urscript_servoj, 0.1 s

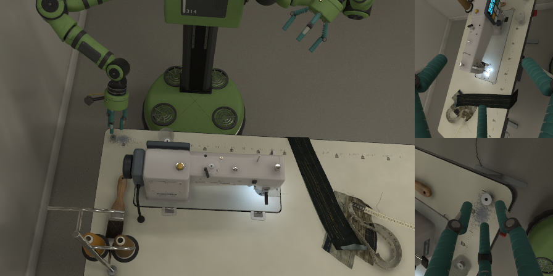R joints 85 69 -114 126 -142 64 117, 464 -297 52, 51 -11 -86, -60 -76 -26, 37. L joints 67 82 -7 121 -60 89 -7, 363 266 473, 56 -55 -62, -78 -59 -19, 102. Torso joints 680. Camera 1134 -35 1411, -43 5 -90, -3 100 7
servoj([1.4894, 1.2002, -1.9812, 2.2077, -2.4850, 1.1137, 2.0499]) # right
rq_move(163) # right
servoj([1.1758, 1.4355, -0.1290, 2.1033, -1.0442, 1.5580, -0.1272]) # left
rq_move(0) # left
set_torso([0.680])

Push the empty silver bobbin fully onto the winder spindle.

servoj([1.4814, 1.1989, -1.9828, 2.2015, -2.4948, 1.1084, 2.0538]) # right
servoj([1.1762, 1.4364, -0.1283, 2.1046, -1.0435, 1.5579, -0.1262]) # left
